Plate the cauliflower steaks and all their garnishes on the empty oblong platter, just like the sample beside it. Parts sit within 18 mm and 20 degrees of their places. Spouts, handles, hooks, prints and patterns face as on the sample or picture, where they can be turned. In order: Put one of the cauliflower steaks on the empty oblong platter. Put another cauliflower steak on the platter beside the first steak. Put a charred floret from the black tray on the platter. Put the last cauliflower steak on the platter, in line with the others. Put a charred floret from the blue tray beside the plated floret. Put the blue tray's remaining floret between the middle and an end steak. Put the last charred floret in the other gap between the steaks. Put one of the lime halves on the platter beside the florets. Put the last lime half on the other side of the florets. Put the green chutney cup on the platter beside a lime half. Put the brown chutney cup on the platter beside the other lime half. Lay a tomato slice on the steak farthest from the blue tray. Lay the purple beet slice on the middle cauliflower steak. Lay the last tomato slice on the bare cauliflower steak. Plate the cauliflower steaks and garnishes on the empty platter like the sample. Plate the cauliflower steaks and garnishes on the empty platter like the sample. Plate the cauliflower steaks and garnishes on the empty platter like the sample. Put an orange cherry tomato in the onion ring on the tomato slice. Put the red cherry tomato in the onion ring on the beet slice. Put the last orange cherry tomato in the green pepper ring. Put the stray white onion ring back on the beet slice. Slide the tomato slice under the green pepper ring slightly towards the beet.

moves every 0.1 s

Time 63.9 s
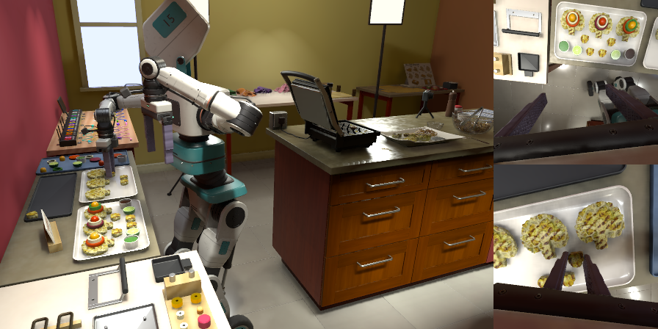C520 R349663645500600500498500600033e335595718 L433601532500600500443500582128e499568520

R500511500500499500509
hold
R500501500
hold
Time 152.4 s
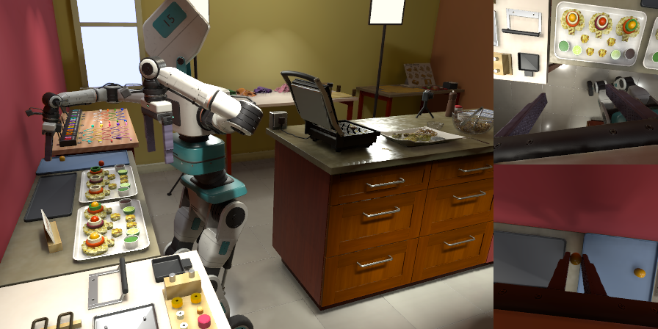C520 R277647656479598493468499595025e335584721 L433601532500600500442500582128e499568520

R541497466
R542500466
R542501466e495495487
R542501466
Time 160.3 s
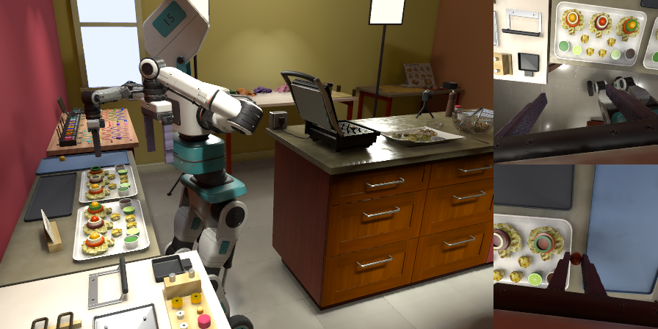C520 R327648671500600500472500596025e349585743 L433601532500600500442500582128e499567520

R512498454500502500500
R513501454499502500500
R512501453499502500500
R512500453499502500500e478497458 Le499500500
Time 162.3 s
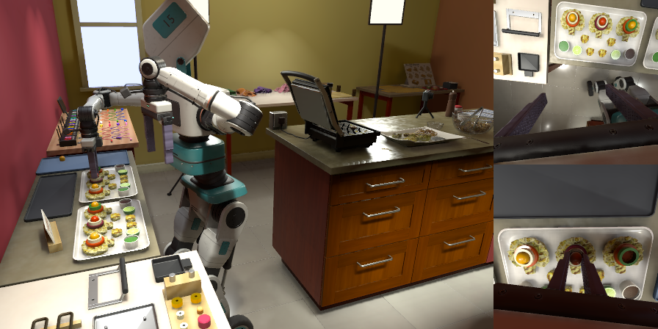C520 R340656626500600500480500598025e330587701 L433601532500600500442500582128e499568520

hold
hold
hold
R500498500
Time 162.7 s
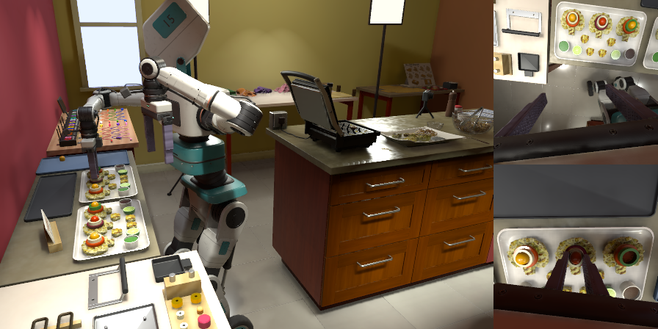C520 R340656626500600500480500598030e330587701 L433601532500600500442500582128e499568520

R500492500
R498486502500501500500
R491481510500502500500
R483480520500504500510
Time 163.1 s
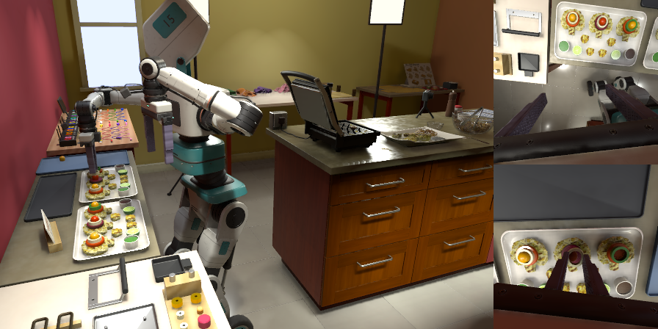C520 R337650629500600500482500598030e330585703 L433601531500600500442500582128e499568520

R474484530500505500500
R468490536500504500500
R466495538500504500500e511497533
R466498539501505500500e512498532
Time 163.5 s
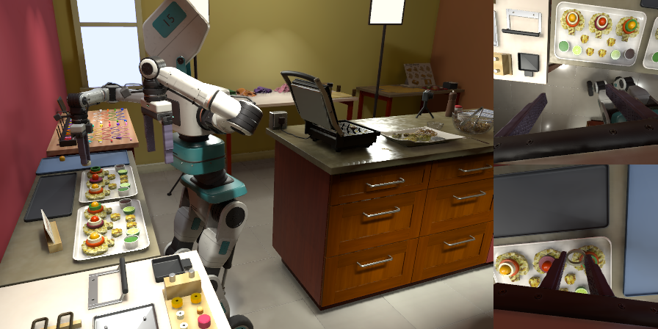C520 R325646642500600499488501599040e334583717 L433601532500600500442500582128e499568520

R466500539501505500500e512499527
R466501539501505500500
R465500539500505501500
R465500539500504501500
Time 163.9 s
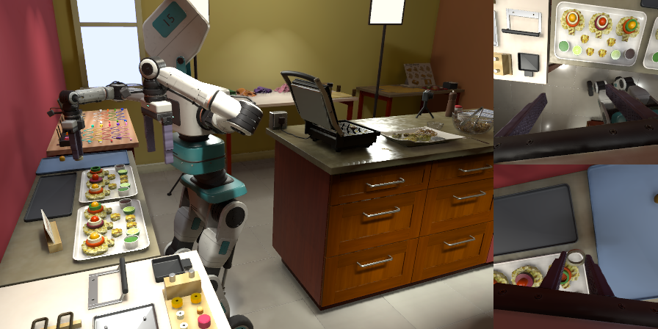C520 R307646662500600499497501600040e339583729 L433601532500600500442500582128e499568520

R466500539501504500500
R466500539501505500500
R466500539500505501500
R466500539500505501500
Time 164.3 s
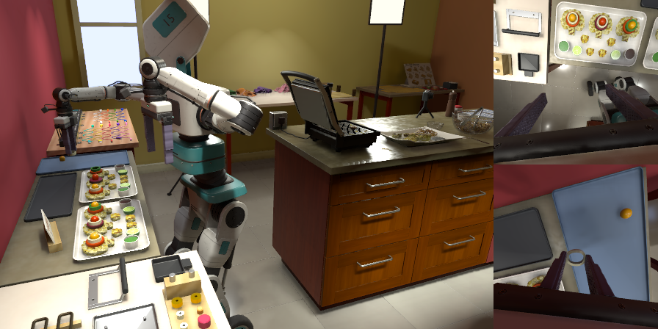C520 R292646679501600499504501600040e342584734 L433601532500600500442500582128e499568520

R466500538501505501500
R466501538501504501500
R466503539500504500500e498498495
R466506538500505500500e495497491
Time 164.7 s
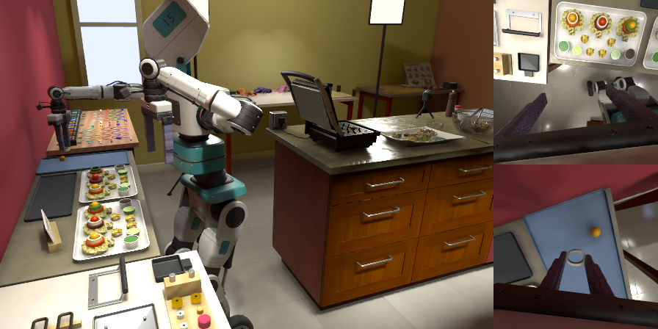C520 R276647696501600499511501599040e342584733 L433601532500600500442500582128e499567520

R469512534501505501500
R474518528501505501500
R482522518501505501500
R491521509501504501500
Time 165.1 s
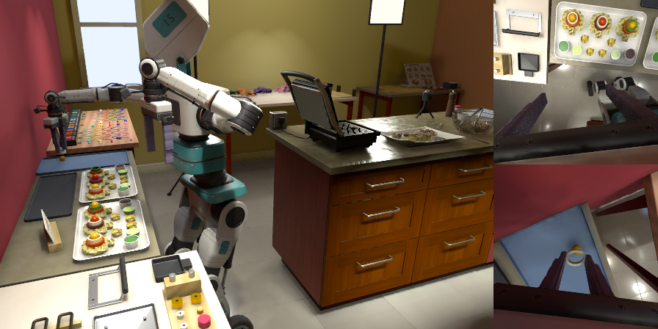C520 R267655707501600500518500598040e339585728 L433601532500600500442500582128e499567520

R497512503
R499504500500501501500
hold
hold
hold
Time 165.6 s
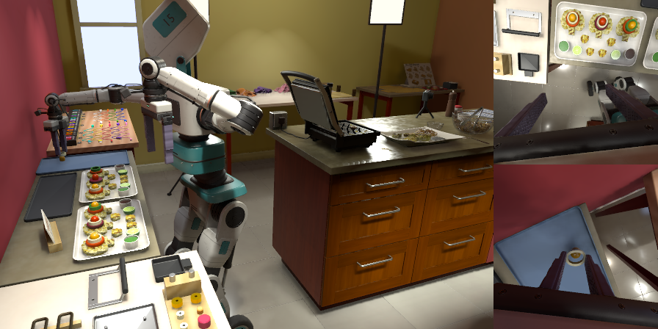C520 R266657707500600500520500598040e338586727 L433601532500600500442500582128e499567520

R500512500
R499523500
R499522499
R500513499
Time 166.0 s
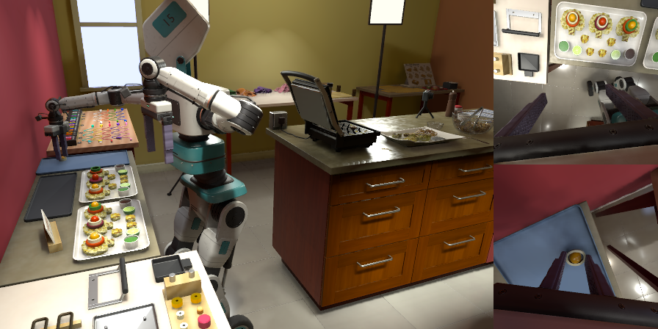C520 R266663707500600500520500598040e338589727 L433601532500600500442500582128e499567520

hold
hold
R500503500500500500490
R500503500500500500490
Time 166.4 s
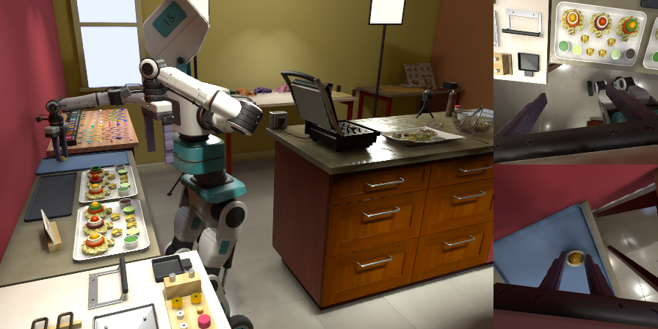C520 R266665707500600500520500598040e338589727 L433601532500600500442500582128e499567520

R500502500500500500490
hold
hold
R501503500501500499493
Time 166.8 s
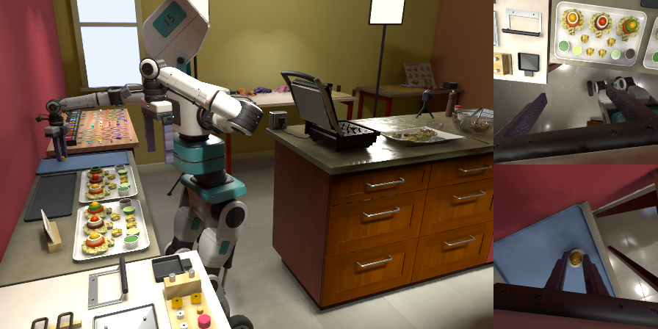C520 R266665707499600500520501598030e338589727 L433601531500600500442500582128e499567520

hold
R500503500500500500493
hold
hold
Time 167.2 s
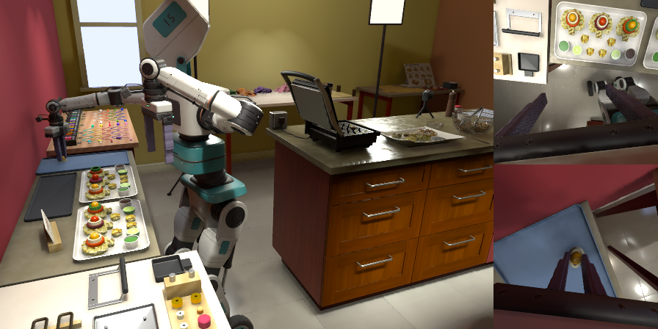C520 R266665707499600500520500598025e338589727 L433601532500600500442500582128e499567520

R500502501
R500496501
R501489500
R504478496
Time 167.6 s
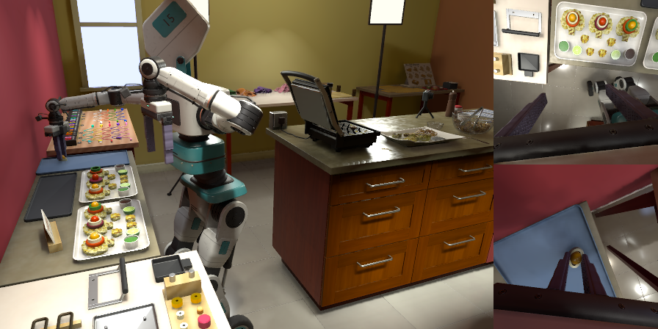C520 R266663707500600500520500598025e338588727 L433601532500600500442500582128e499568520

R509469492
R519468484
R529473475
R535483470
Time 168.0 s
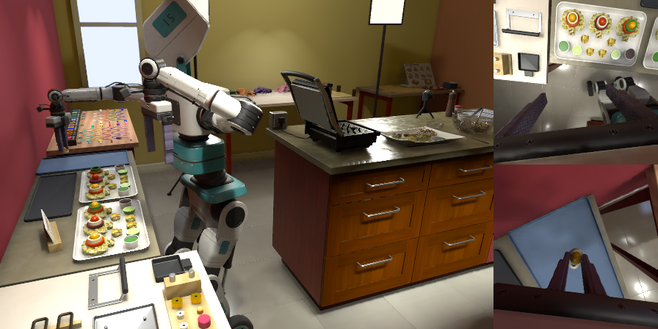C520 R274650700499600500520500598025e342585733 L433601532500600500442500582128e499567520

R537491468
R538496467
R539499466
R540501466
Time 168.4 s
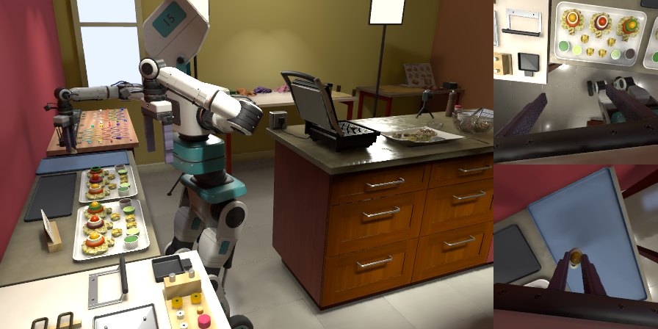C520 R291647686499600500520500598025e345585738 L433601532500600500442500582128e499567520

R540501466e500498499
R539500466e499498497
R539500465e496499494
R539501466e494499491
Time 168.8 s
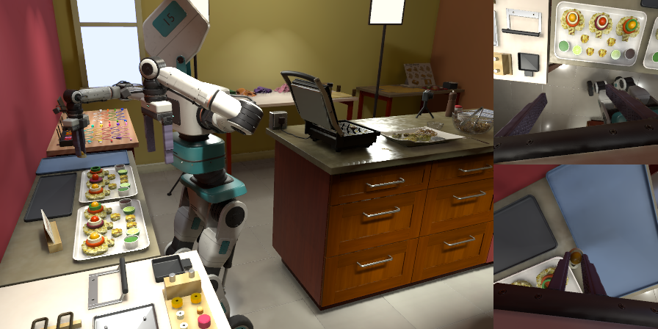C520 R308647671499600500520500598025e345584737 L433602532500600500442500582128e499567520

R538501466e491499488
R536502468e490499485
R534504471
R526506478
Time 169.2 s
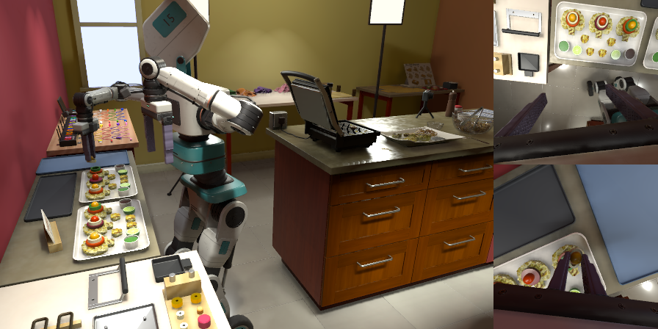C520 R325648657499600501520500598025e340584731 L433601532500600500442500582128e499567520

R517508485
R508506492
hold
hold
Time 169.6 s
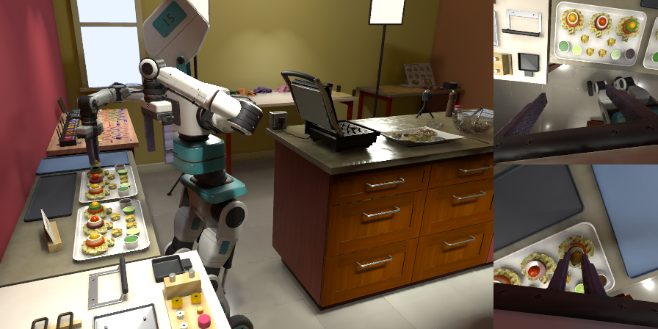C520 R329650653500600500520500598025e339584728 L433601532500600500443500582128e499567520

hold
hold
hold
hold
R503501498
